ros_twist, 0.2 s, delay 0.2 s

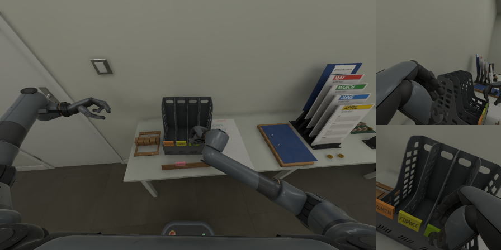R 521 -22 187, 6 34 -94, 100 5 8, 23, tips 17 27 123, 25 66 125, 6 67 125, -13 40 65. L 570 406 331, -16 -80 -57, -81 44 -39, 22, tips 16 -27 123, 25 -66 124, 6 -66 125, -13 -40 66. Base. Head 1 48. Camera 130 1 742, 67 1 -74, 1 -100 0

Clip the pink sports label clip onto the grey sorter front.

right_twist: {linear: {x: -0.103, y: 0.116, z: -0.117}, angular: {x: 0.00, y: 0.02, z: 0.05}}
right_gripper: {position: 0.023}
right_thumb: {thumb_x: 0.000, thumb_y: 0.000, thumb_z: 0.000}
right_index: {index_x: 0.000, index_y: 0.000, index_z: 0.000}
right_middle: {middle_x: 0.000, middle_y: 0.000, middle_z: 0.000}
right_ring: {ring_x: 0.000, ring_y: 0.000, ring_z: 0.000}
left_twist: {linear: {x: 0.000, y: 0.000, z: 0.000}, angular: {x: 0.00, y: 0.00, z: 0.00}}
left_gripper: {position: 0.022}
left_thumb: {thumb_x: 0.000, thumb_y: 0.000, thumb_z: 0.000}
left_index: {index_x: 0.000, index_y: 0.000, index_z: 0.000}
left_middle: {middle_x: 0.000, middle_y: 0.000, middle_z: 0.000}
left_ring: {ring_x: 0.000, ring_y: 0.000, ring_z: 0.000}
cmd_vel: {linear: {x: 0.000, y: 0.000}, angular: {z: 0.00}}
head: {pan: 0.00, tilt: 0.00}
